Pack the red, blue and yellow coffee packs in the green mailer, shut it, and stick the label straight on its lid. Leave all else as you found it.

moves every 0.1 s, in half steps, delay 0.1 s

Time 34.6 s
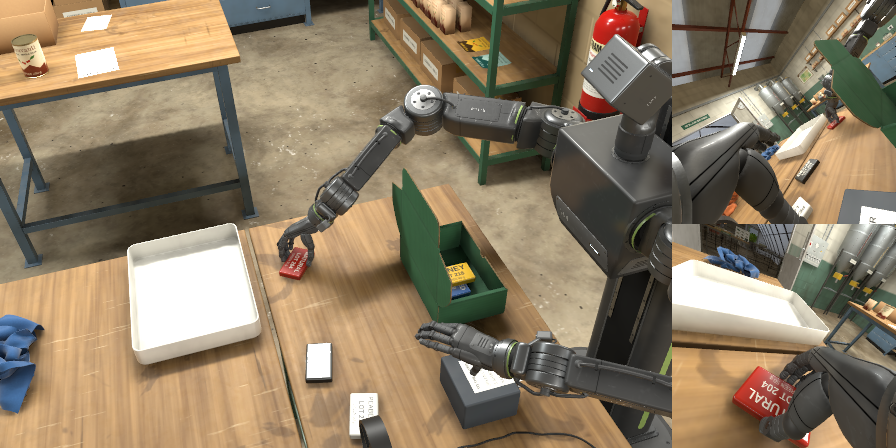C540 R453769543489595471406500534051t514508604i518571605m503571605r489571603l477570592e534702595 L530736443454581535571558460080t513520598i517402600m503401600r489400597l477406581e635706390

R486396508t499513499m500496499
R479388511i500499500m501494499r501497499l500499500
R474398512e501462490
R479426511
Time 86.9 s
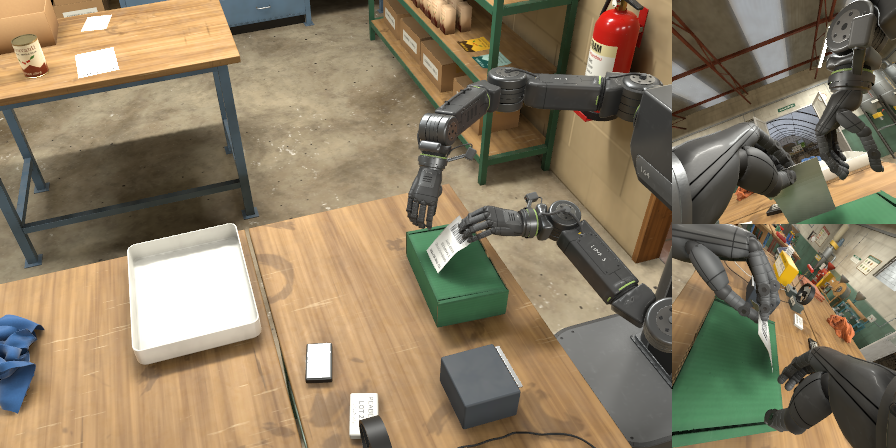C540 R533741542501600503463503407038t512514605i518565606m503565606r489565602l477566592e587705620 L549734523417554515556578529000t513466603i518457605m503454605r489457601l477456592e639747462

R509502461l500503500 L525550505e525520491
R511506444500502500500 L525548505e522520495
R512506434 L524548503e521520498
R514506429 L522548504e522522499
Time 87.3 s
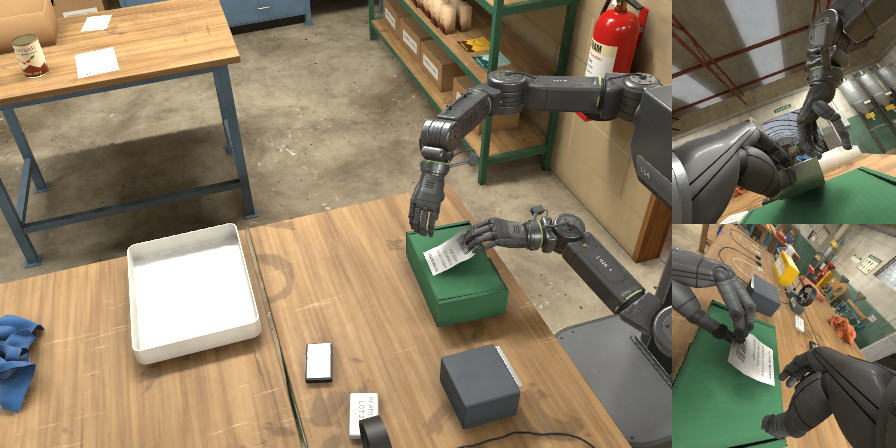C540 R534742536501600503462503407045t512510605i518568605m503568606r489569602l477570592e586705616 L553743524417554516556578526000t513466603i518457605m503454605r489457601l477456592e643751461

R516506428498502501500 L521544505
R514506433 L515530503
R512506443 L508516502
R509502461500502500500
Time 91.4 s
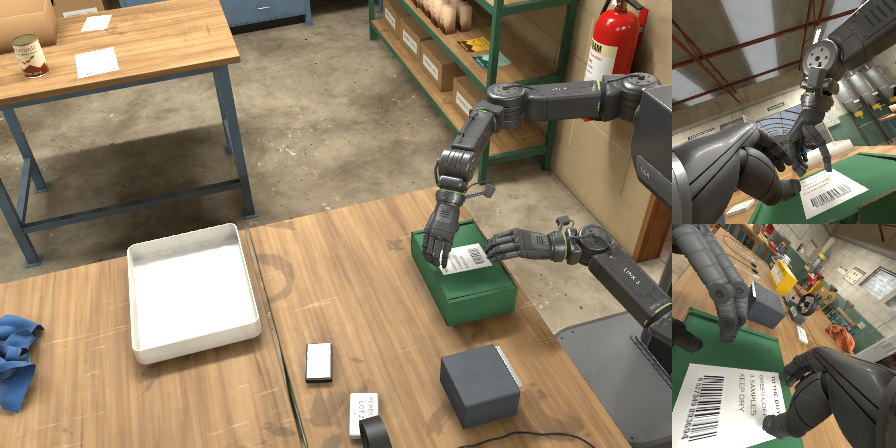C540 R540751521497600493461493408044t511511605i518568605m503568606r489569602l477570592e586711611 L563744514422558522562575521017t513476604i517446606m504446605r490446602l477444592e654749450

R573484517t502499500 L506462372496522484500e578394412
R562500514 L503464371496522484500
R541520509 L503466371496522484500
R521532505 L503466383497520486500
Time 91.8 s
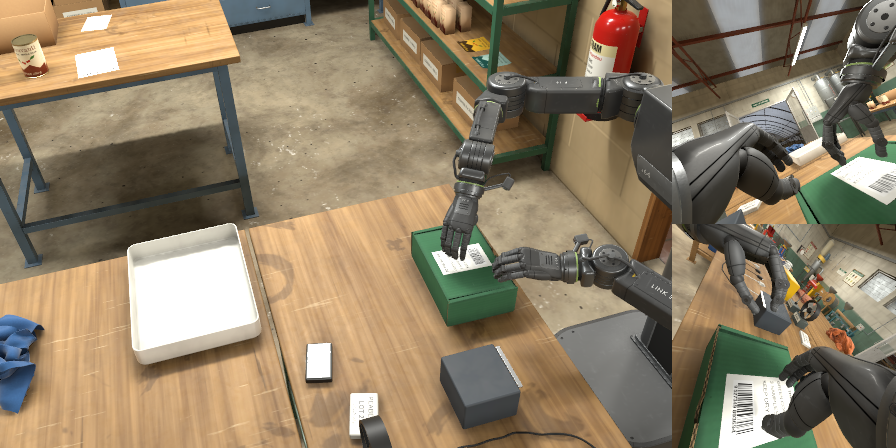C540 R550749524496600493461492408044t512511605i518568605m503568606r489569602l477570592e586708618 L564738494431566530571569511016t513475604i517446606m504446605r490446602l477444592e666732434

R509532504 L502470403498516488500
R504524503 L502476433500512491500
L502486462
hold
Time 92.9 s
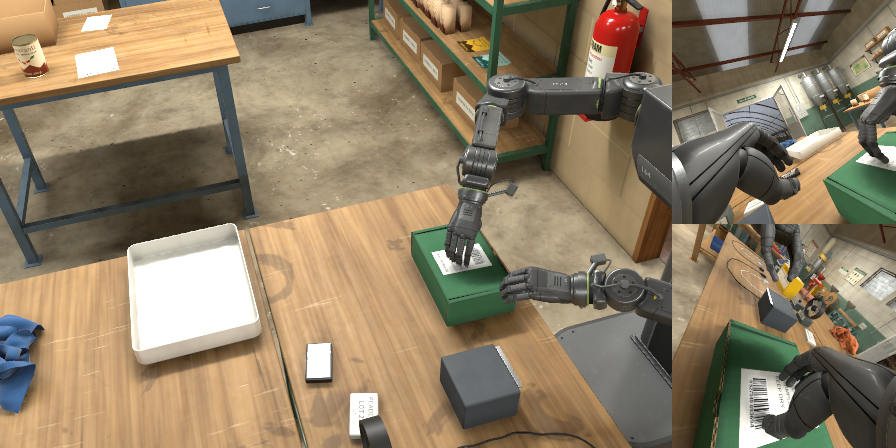C540 R552753524497600494461493408044t512511604i518568605m503568606r489569602l477570592e587710619 L565734477439571536577564503016t513475604i517446606m504446605r490446602l477444592e676716428

hold
L500498504
Rt501498501
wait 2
R501484502t501495501i500503500m500502500r500502500l500503500 L501496502t500503500i500497500m500497500r500497500l500497500
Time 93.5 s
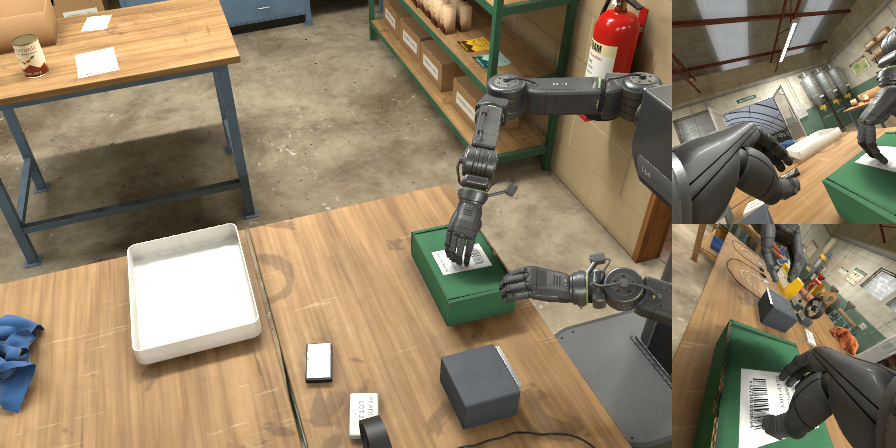C540 R552753524497600493461493408044t512511604i518568605m503568606r489569602l477570592e587710619 L565734478439571536577564503016t513475604i517446606m504446605r490446602l477444592e675717428

R499462507t501488500i500508500m500508500r500508500l500508499 L501492502t500508500i500491500m500492500r500491500l500492500
R497436529496504502500t501483499i500512500m500512500r500512500l500510498 L501490502t500514500i500486500m500486500r500491500l500487500
R495424555495510503500t500490499l500507498 L503488501t500514500i500486500m500486500r500487500l500487500
R492434586493516504500t499497500l500504498 L504488503r500490500
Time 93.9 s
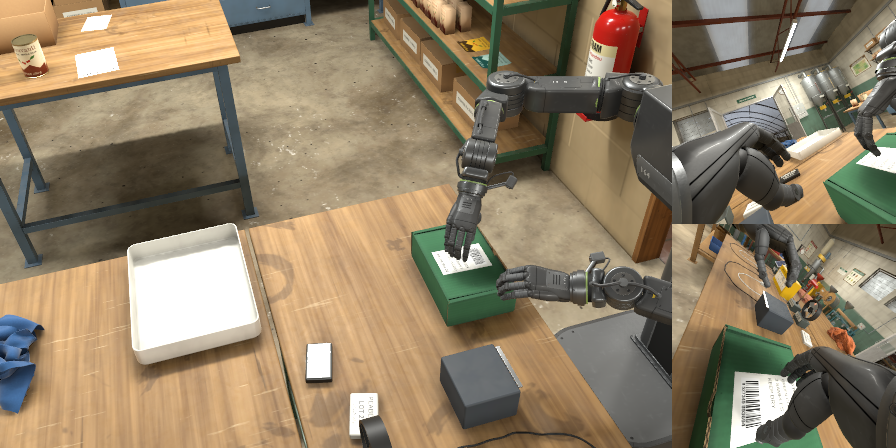C540 R551747526497600493460492409067t513498605i518577606m503577606r489578602l477579590e587708620 L564733478439571536577564503036t513485605i517436606m504436605r490437602l477434592e675716428

R488452609493520504500 L502488504l500496500
R484466622493520504500e540490603
R484470627493522504500t500501500e545492601
R484472627495522503500e552490597
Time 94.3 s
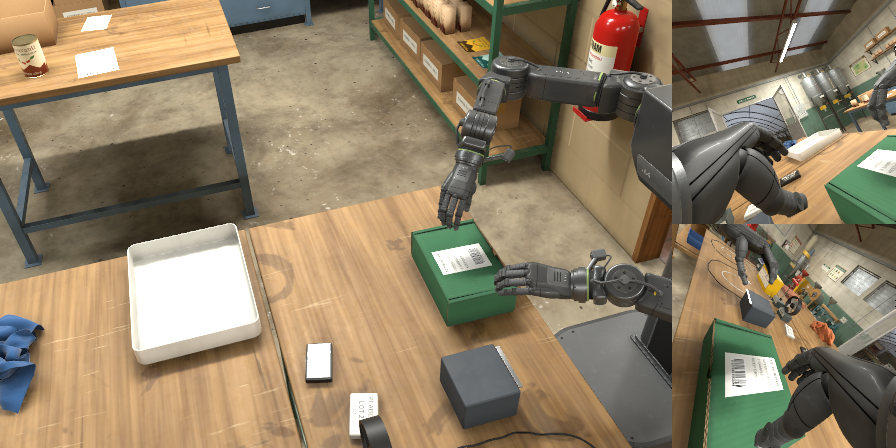C540 R549739543493599489451487414070t512498605i518580605m503580606r489581602l478579590e591705634 L564731478439571536577564503050t513492604i517429606m504429605r490429602l477427592e675715428

R486472621495522503500
R488476604495518503500
R491480580496514502500
R495488550
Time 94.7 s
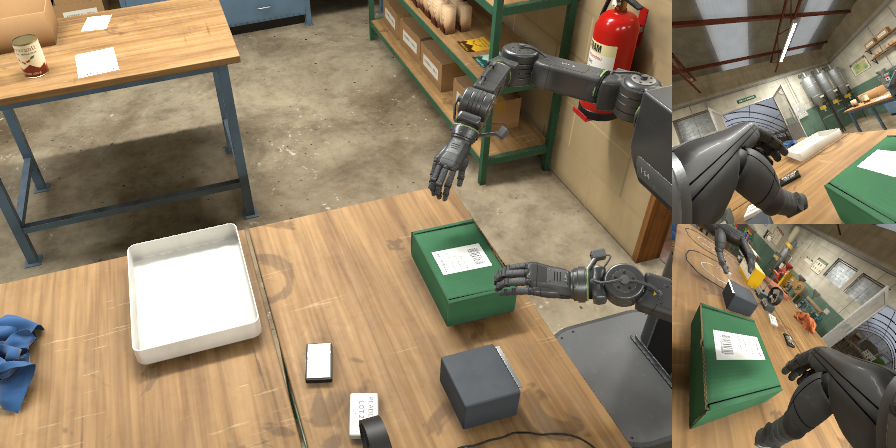C540 R546734562490599486441483421069t513498605i518580605m503580606r489581602l478579590e600704650 L564731478439571536577564503050t513492604i517429606m504429605r490429602l477427592e675716428

hold
hold
hold
hold
hold
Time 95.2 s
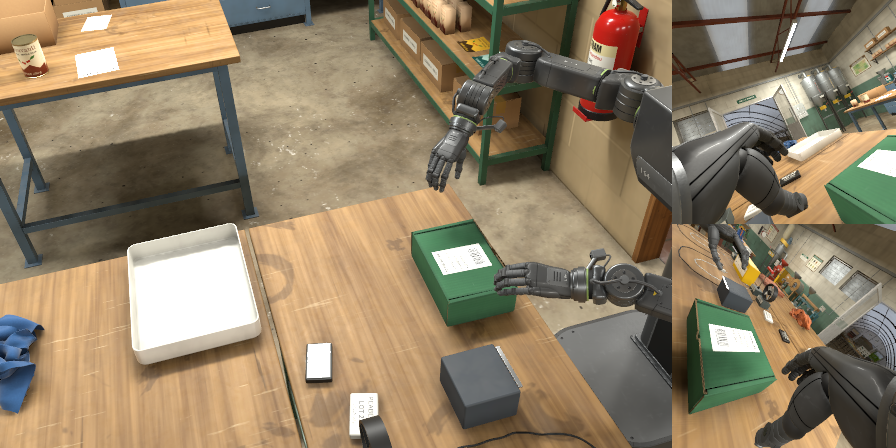C540 R546733566490599487439483422069t513498605i518580605m503580606r489581602l478579590e603704654 L564731478439571536577564503050t513492604i517429606m504429605r490429602l477427592e675716428

hold
L504498500
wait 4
R499504473
R497510440
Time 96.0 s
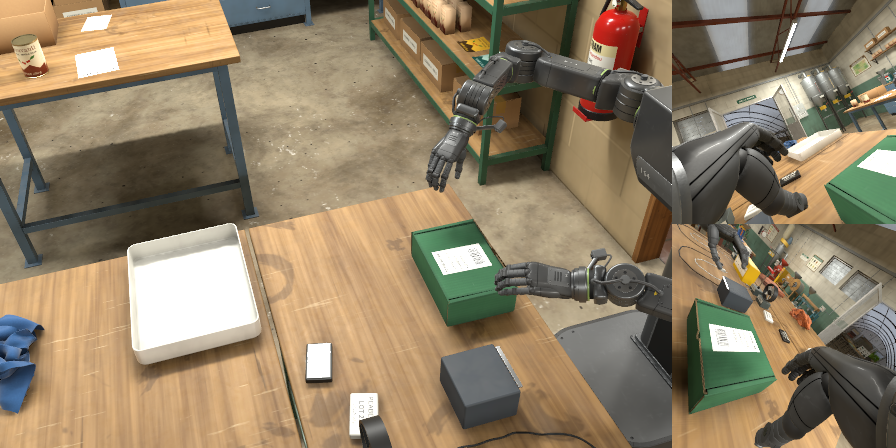C540 R546733566490599487439483422069t513498605i518580605m503580606r489581602l478579590e603704654 L565731478439571536577564503050t513492604i517429606m504429605r490429602l477427592e675715428

R495516403
R492520377
R492522363e439502392
R493524356e445502382
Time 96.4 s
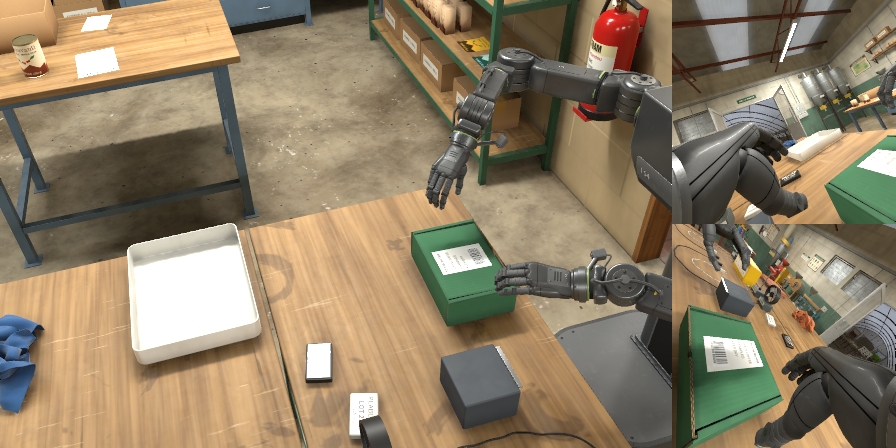C540 R544736551490599487439483422069t513498605i518580605m503580606r489581602l478579590e597705644 L565731478439571535577564503050t513492604i517429606m504429605r490429602l477427592e675715428

R494524355e452502374 L503498501
R494526358e461508373
R493530370e472512377
R493538390e483518393
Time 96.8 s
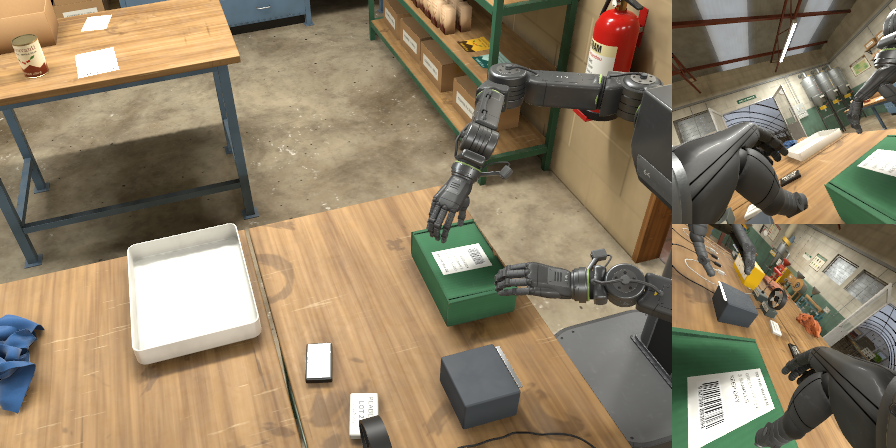C540 R543740527490599487439484422069t513498605i518580605m503580606r489581602l478579590e588705625 L565731478439571535577564503050t513492604i517429606m504429605r490429602l477427592e676715428

R498548428e491526428
R499552464e497526465
R501548490
R501538502
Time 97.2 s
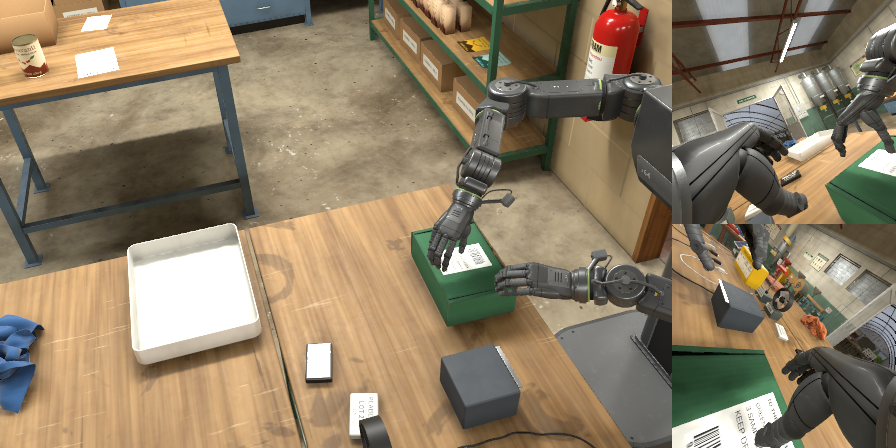C540 R542748515490599487439483422069t513498605i518580605m503580606r489581602l478579590e586708611 L565731478439571536577564503050t513492604i517429606m504429605r490429602l477427592e676715428

R501522502498500501500
hold
hold
hold
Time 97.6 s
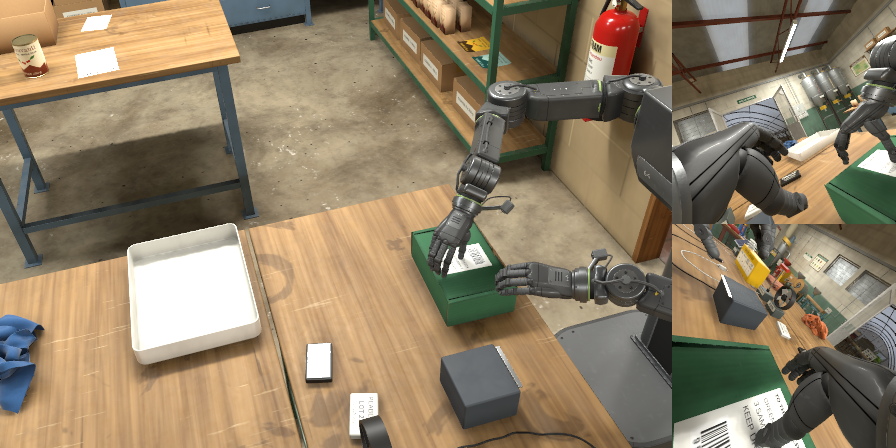C540 R542751515489599487439483422070t512498604i518580605m503580606r489581602l478579590e586710611 L565731478439571536577564503050t513492604i517429606m504429605r490429602l477427592e676715428

R502482504
R501458506t501500500
R502432520
R505422538
R509436570
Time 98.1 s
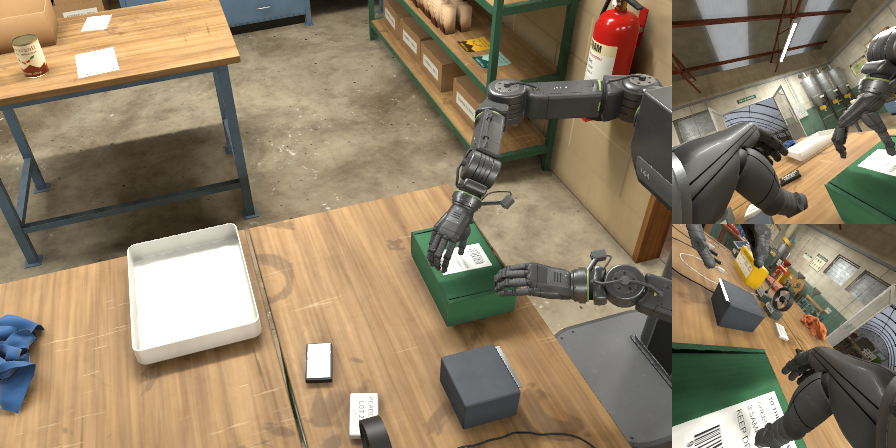C540 R542747516490599486439483422070t513498605i518580605m503580606r489581602l478579590e586708611 L564731478439571536577564503050t513492604i517429606m504429605r490429602l477427592e676715428

R510456599
R510472620e525486605
R510480629
R511484630
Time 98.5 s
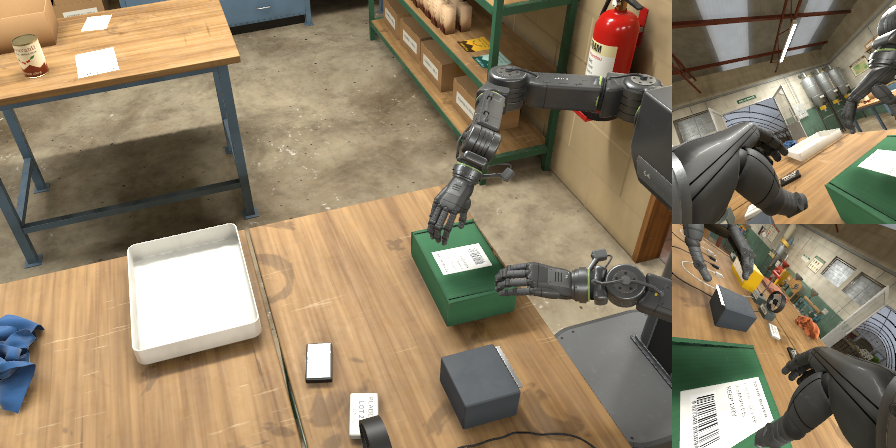C540 R543738529489598486439482422070t513498604i518580605m503580606r489581602l478579590e588705624 L565731478439571536577564503050t513492604i517429606m504429605r490429602l477427592e676715428

R511484630
R511484630
R511484626
R511488608
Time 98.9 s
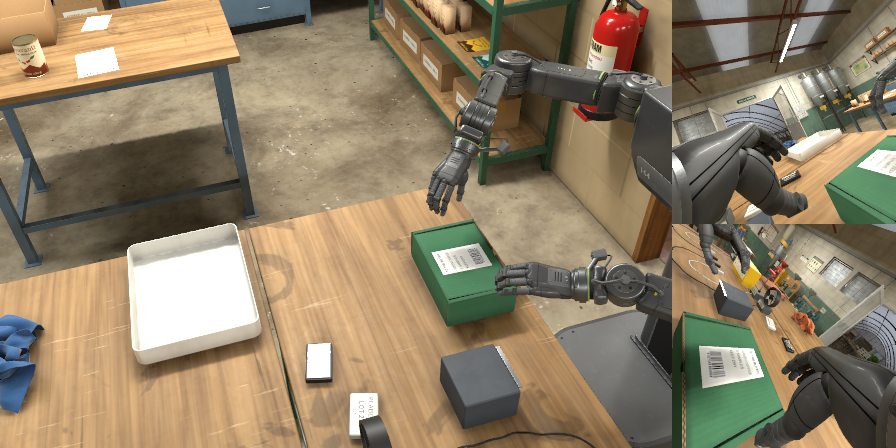C540 R544735550489598486439482423070t513498604i518580605m503580606r489581602l478579590e595704642 L565731478439571536577564503050t513492604i517429606m504429605r490429602l477427592e676715428

R509490584
R505494552
hold
hold
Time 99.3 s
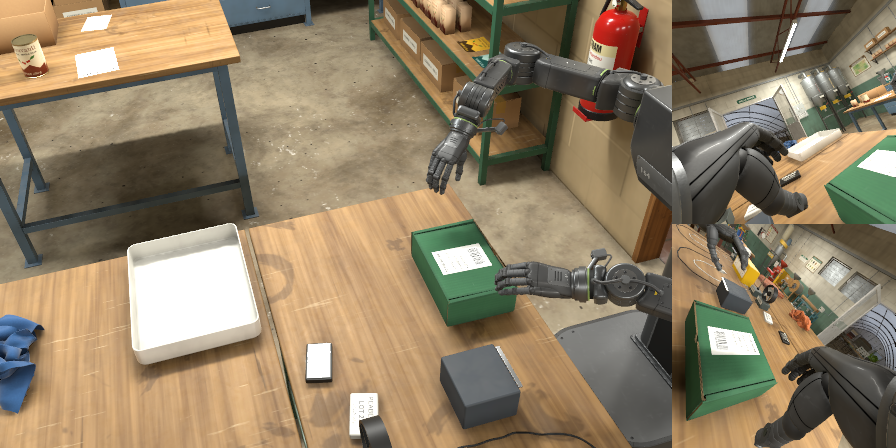C540 R546733565489598486440482422070t513498604i518580605m503580606r489581602l478579590e603705653 L565731478439571536577564503050t513492604i517429606m504429605r490429602l477427592e675715428

hold
hold
hold
hold
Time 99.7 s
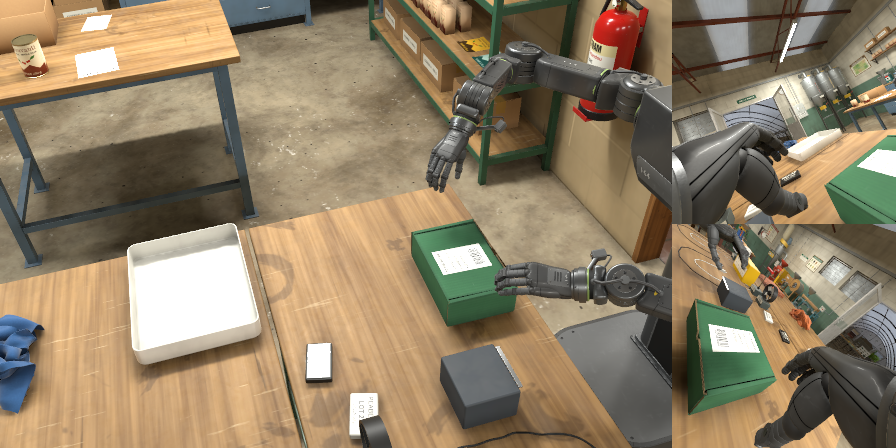C540 R546734566489598486439483422070t513498604i518580605m503580606r489581602l478579590e603705654 L565731478439571536577564503050t513492604i517429606m504429605r490429602l477427592e675715428

hold
hold
hold
hold
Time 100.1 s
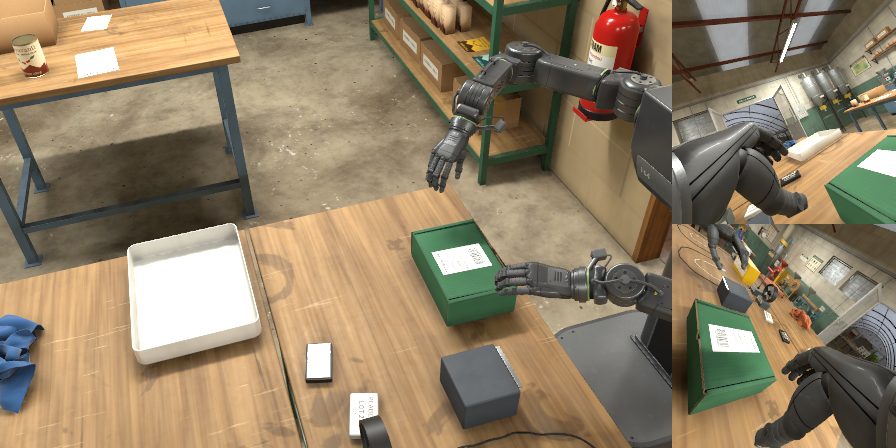C540 R546734566489598486439483422070t513498604i518580605m503580606r489581602l478579590e603705654 L565731478439571536577564503050t513492604i517429606m504429605r490429602l477427592e675715428

done
